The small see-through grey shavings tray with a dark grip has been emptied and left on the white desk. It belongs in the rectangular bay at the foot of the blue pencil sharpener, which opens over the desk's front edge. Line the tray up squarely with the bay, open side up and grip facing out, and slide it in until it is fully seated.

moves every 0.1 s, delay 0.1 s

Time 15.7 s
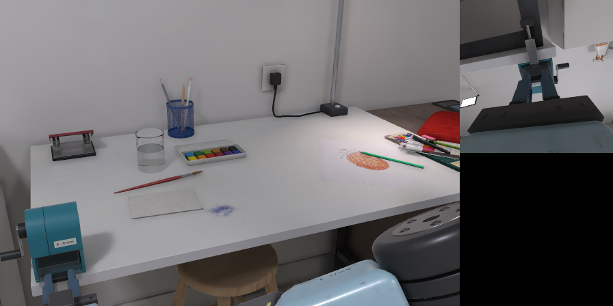C523 R433620403463499593407500463023e549564331

R498499505
R498499505
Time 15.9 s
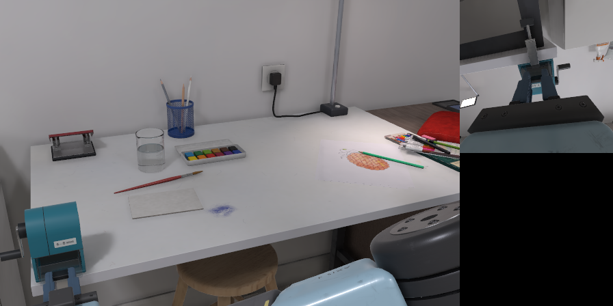C523 R432620404463499593407500463023e548564331

R498499505
R498499505
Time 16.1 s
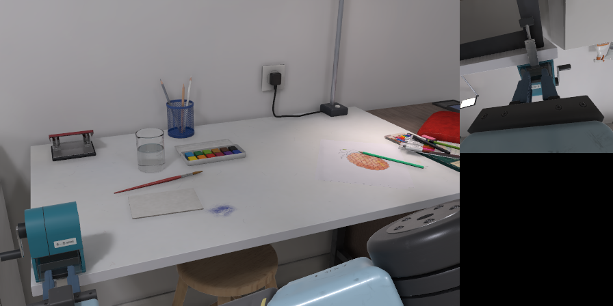C523 R432620405463499593407500463023e548564332

R498499505
R498499505
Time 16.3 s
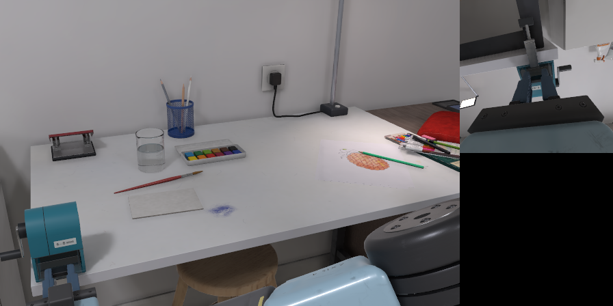C523 R431620406463499593407500463023e547564333

R498498506
R498498506
